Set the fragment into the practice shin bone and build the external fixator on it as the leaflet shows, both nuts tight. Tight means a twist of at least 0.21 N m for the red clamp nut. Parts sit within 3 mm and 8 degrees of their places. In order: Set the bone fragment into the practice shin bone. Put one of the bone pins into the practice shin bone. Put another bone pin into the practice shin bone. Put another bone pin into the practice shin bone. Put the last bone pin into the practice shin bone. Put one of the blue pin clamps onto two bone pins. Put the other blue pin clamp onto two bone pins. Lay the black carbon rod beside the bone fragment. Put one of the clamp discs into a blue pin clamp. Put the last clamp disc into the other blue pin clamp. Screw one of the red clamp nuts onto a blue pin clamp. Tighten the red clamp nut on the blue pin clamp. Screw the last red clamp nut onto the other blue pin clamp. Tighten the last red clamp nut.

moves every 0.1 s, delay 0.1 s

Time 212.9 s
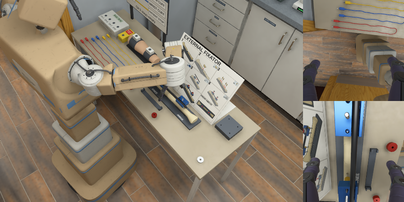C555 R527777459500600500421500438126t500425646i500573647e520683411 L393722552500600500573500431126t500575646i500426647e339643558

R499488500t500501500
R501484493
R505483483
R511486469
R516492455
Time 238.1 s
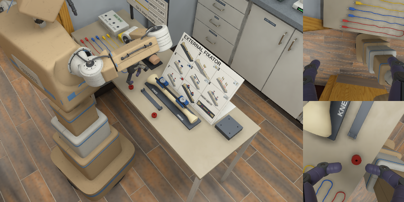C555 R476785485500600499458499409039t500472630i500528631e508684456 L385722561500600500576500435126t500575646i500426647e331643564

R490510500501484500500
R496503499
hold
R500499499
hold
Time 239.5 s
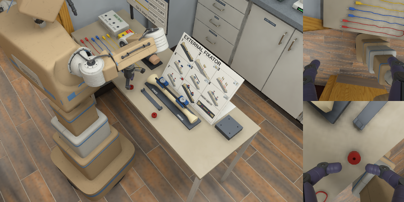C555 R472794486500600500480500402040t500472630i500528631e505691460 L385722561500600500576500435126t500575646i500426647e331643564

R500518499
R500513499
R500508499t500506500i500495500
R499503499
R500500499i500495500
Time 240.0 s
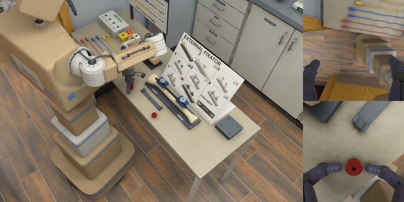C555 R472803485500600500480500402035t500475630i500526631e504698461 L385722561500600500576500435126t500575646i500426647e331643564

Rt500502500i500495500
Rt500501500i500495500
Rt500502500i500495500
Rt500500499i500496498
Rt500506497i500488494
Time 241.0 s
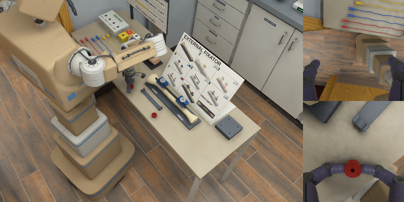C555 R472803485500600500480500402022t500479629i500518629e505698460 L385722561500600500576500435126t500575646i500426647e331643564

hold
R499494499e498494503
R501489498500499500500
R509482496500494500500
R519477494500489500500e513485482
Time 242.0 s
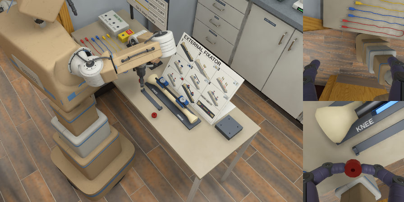C555 R489782481500600500515500401022t500479629i500518630e513682446 L385722561500600500576500435126t500575646i500426647e331643564

R539465489500477500500
R540473489499479500500
R538481490499480500500e504497478
R531489492500482500500
R520496494500486499500
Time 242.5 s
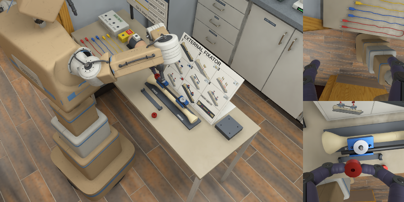C555 R512768476499600500554501416022t500479629i500518630e517673427 L385722561500600500576500435126t500575646i500426647e331643564

R510498496500492499500
hold
hold
hold
hold
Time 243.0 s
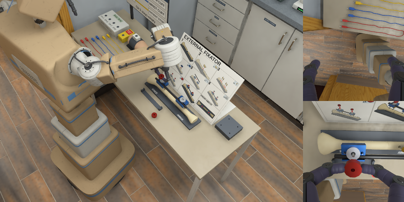C555 R514767475500600500560500420022t500479629i500518630e517673426 L385722561500600500576500435126t500575646i500426647e331643564

hold
R498499500
hold
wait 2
R502501501502500499500
R504504503504500498500
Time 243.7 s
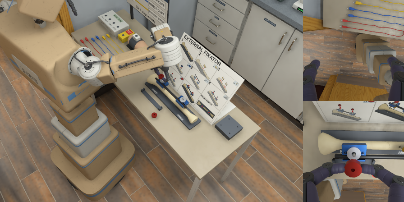C555 R515768475500600501560501420022t500479629i500518630e517673426 L385722561500600500576500435126t500575646i500426647e331643564

R504506502503500498500
R503506501
R502505500
R500503500
R499502499
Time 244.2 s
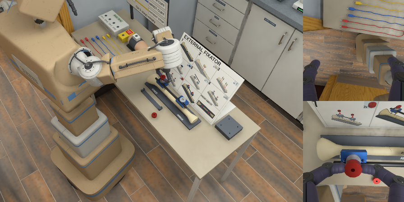C555 R516771476502600504560502420022t500479629i500518630e517675426 L385722561500600500576500435126t500575646i500426647e331643564

R498502499
R498502499
R499502499
R499502500
R499502500
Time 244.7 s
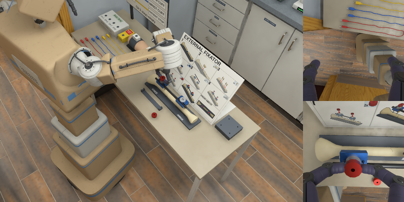C555 R516773476502600504560502420022t500479629i500518630e517676427 L385722561500600500576500435126t500575646i500426647e331643564

hold
hold
R499499499500524501500
R499499499500548502500
R499499499501557502500
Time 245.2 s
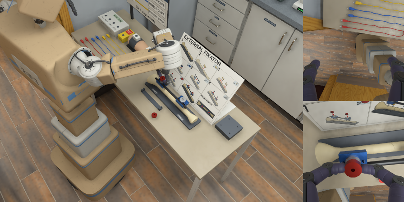C555 R516774476502600503530503405022t500480629i500519630e518678427 L385722561500600500576500435126t500575646i500426647e331643564

R499499499501559502500e500504502
R499499499500560502500
R499499500500559502500
R499499500500558502500
R499499499500559502500
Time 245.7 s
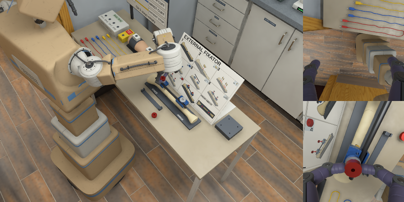C555 R516774476501600503437503422022t500480629i500519630e518680426 L385722561500600500576500435126t500575646i500426647e331643564

R499499500500560502500
R498499500500559502500e500504503
R498499500500558501500e500499503
R498499500500559501500e499497505
R499499500500559501500
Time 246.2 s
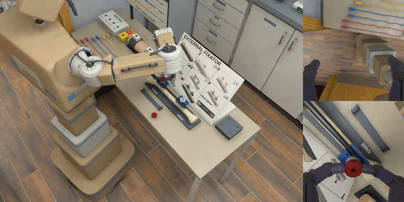C555 R516774477501600502402501521022t500480629i500519630e518683426 L385722561500600500576500435126t500575646i500426647e331643564

R499499500500558501500e500502503
R499499500500558501500e500500503
R499499500500559501500
R499499499500560501500e500501502
R500499499500560501500e499497503
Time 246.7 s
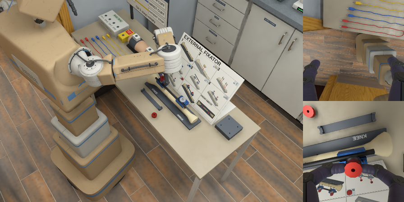C555 R516774477500600501472499596022t500480629i500519630e518683428 L385722561500600500576500435126t500575646i500426647e331643564

R500499500500559501500
R499499500500559501500
R499499499500560500500e499499504
R500499499500555500500
R499499499500535500500
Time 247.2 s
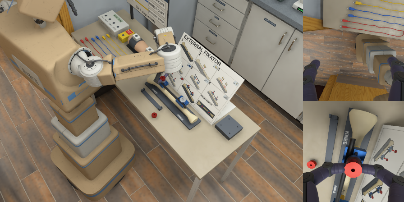C555 R516774477500600500578500562022t500480629i500519630e518683428 L385722561500600500576500435126t500575646i500426647e331643564

R499499499500513500500
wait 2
R499499499500500500500t500511494i500484492
Rt500504498i500494498
Rt500499500i500501500
Rt500497500i500502500
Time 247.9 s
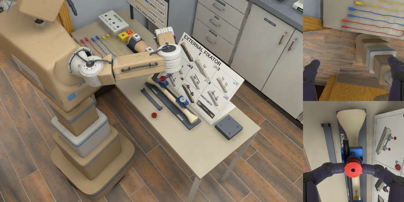C555 R516774477500600500585500553024t500479629i500519630e518683428 L385722561500600500576500435126t500575646i500426647e331643564

Rt500495501i500504500
Ri500503500
Rt500498500
Ri500502500
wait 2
R499498499500496500500t500499500i500502500
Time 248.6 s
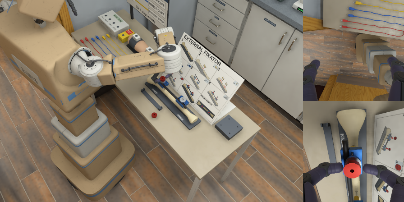C555 R516774477500600500585500553033t500474629i500524630e518683428 L385722561500600500576500435126t500575646i500426647e331643564

R499498499500476500500e499493503
R498499499500453500500
R498499500500442500500
R498498500500440500500
R499498499500441500500e498492505
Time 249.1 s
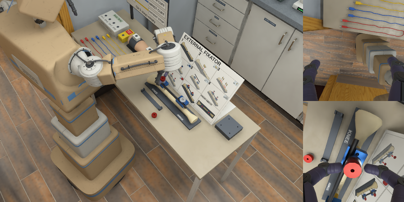C555 R516774477500600500533500595036t500473629i500526630e518680429 L385722561500600500576500435126t500575646i500426647e331643564

R499499499500441500500
R499499499500440500500
R499498499501441500500
R499498499500441500500
R499499499500442500500
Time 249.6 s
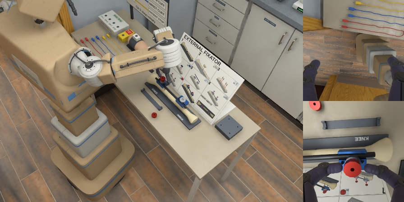C555 R516774477500600500430500572036t500473629i500526630e517677430 L385722561500600500576500435126t500575646i500426647e331643564

R499499499500440500500
R499498499500441500500e500502502
R499498499500440500500
R499499498500441500500
R499499499501441499500e500502501
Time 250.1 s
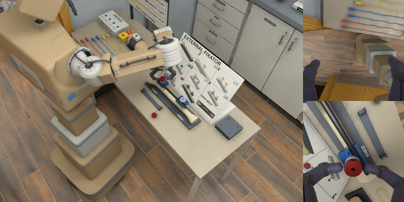C555 R516774477499600500405499469036t500473629i500526630e517676430 L385722561500600500576500435126t500575646i500426647e331643564

R499499499500441500500
R500499499500441500500e500502502
R500498500500440500500
R499499499500441500500
R499498500501441500500e501504499
